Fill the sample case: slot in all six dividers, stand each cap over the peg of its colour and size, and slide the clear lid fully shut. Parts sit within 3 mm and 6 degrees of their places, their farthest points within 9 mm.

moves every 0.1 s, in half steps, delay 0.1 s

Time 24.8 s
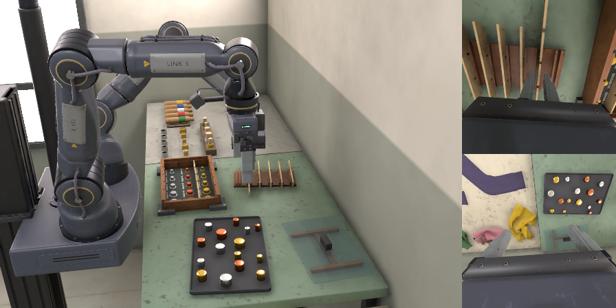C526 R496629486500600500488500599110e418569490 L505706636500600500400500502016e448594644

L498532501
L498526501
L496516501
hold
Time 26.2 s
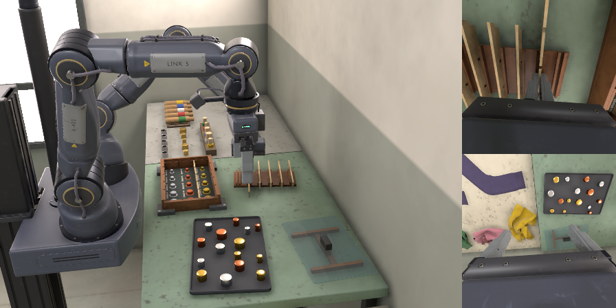C526 R496629486500600500488500599110e418569490 L505712636500600500400500503003e451597644

L498466501
L497444499
L492430497
L469436493501498502500e458460502
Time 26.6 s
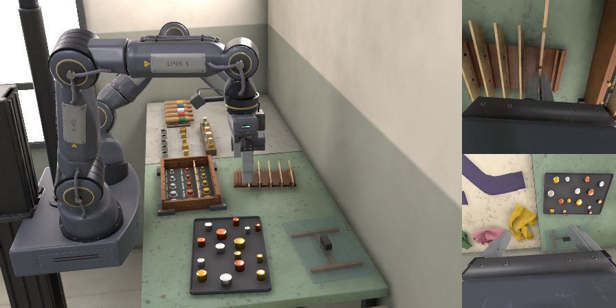C526 R496629486500600500488500599110e418569490 L505706636501600500400501503003e448594644

L442450488501496502500e449456503
L412470485500492500500e441452502
L398486482500492500500
L387496480500492500500
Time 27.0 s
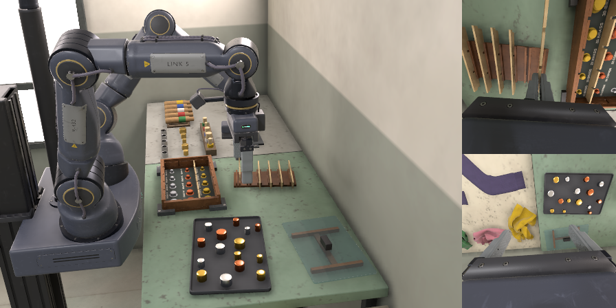C526 R496629486500600500488500599110e418569490 L492695633500600500400500499003e434582644

L391500478500492500500
L388500477501492502500
L388500477501492502500
L391502480500492500500
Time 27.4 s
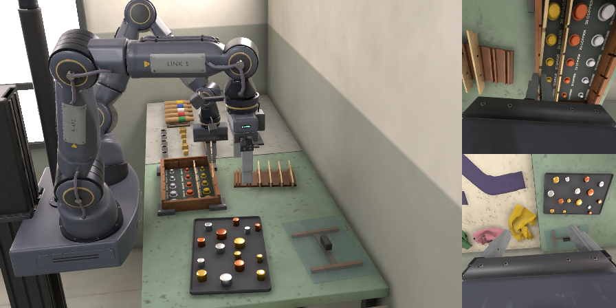C526 R496629486500600500488500599110e418569490 L469695629500600501400500494003e421574642

L396508481500492500500
L416522483498494501500
L444534488498496501500
L468536495
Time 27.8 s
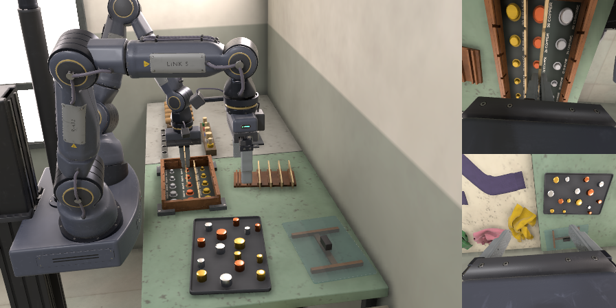C526 R496629486500600500488500599110e418569490 L452697625501600500401501489003e415571641

L488528498
L496516500
hold
L498500501
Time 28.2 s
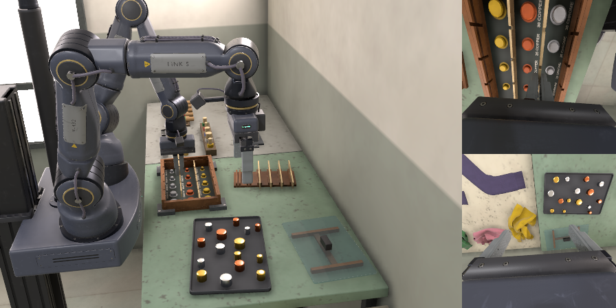C526 R496629486500600500488500599110e418569490 L448703624500600500401500488003e420573639

hold
hold
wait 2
L501500502
hold
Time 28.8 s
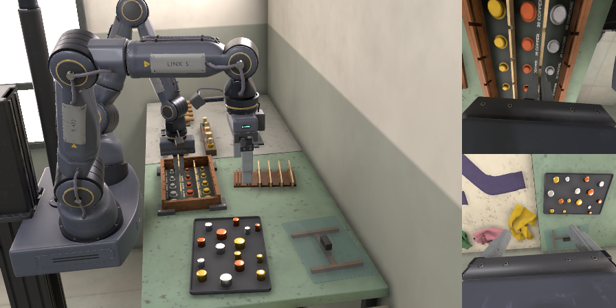C526 R496629486500600500488500599110e418569490 L448703625500600500401500488003e421573639

hold
hold
L498500501500498500500
L498504501
L498508501
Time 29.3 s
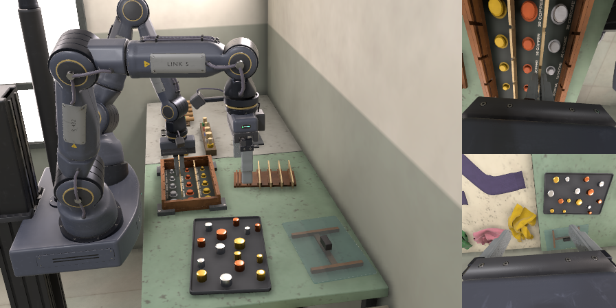C526 R496629486500600500488500599110e418569490 L448704625500600500401500488003e422573639

L498510501e513506501
L497508499e513506501
L497508499e513506499
L498508501
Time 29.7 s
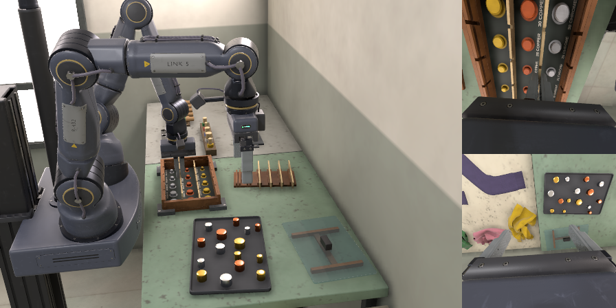C526 R496629486500600500488500599110e418569490 L448706625500600500401500487003e424574639

L498508501
L498508501
L498510501
L498508501
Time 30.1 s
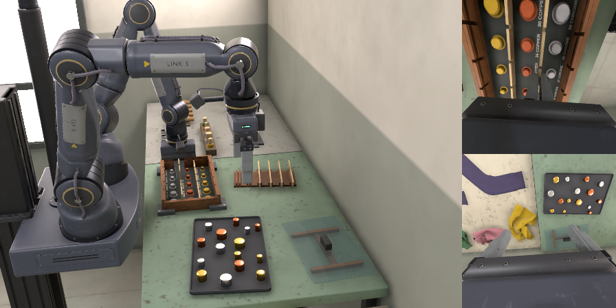C526 R496629486500600500488500599110e418569490 L448708625500600499401500487003e426575639

L496504501503498501500
hold
L496500501502502499500
L498500501502504499500
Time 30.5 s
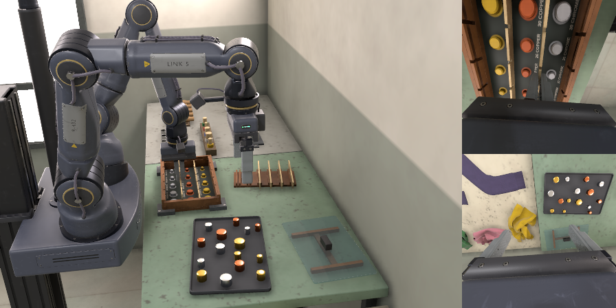C526 R496629486500600500488500599110e418569490 L448708625500600500401500487003e427575638

L501500502
L503502501501500502500
L501502502500496500500
hold
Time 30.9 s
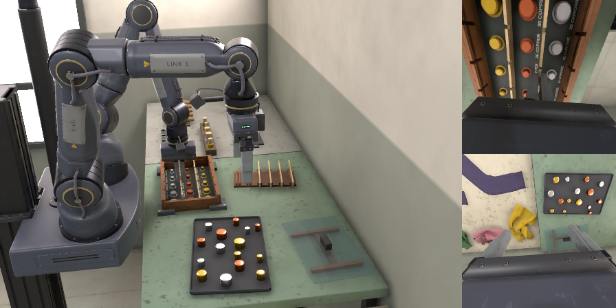C526 R496629486500600500488500599110e418569490 L448709625500600499401499488003e427576638

L500500500502500499500
L498502501
hold
L499504503
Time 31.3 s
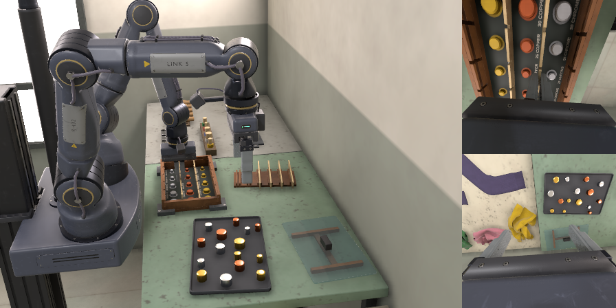C526 R496629486500600500488500599110e418569490 L448709625500600499401500488003e428576638

L498508501
L498510501
L498512501
L498514501
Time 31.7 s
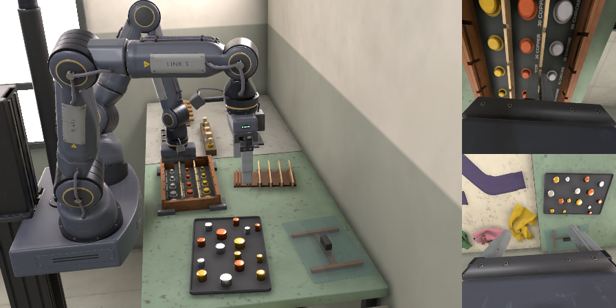C526 R496629485500600500488500599110e418569490 L448710625500600501401500488003e429576636

L498516501
L498500501
hold
hold
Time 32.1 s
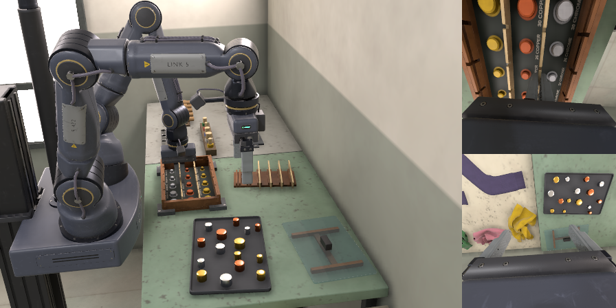C526 R497629486500600500488500599110e418569490 L448710625500600500401500487003e430577636

hold
hold
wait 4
L496500501500496500500
hold
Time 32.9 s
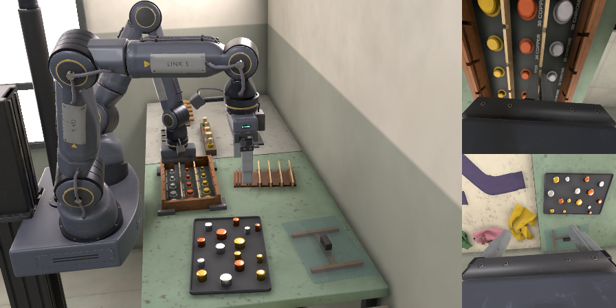C526 R496629486500600500488500599110e418569490 L448710625500600500401500487003e430577636

hold
L494500502500500500500
L494500502500504500500
L496500501500506500500
hold
